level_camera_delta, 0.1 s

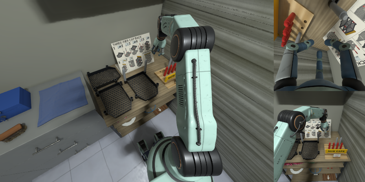R 176 453 716, 5 95 31, -57 -22 79, 35, tips 0 -25 147, 22 13 147, -22 13 147. Base. Camera 691, 0 82 57, 100 0 0

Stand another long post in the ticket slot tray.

R553494509501503499499i500500500m500500500
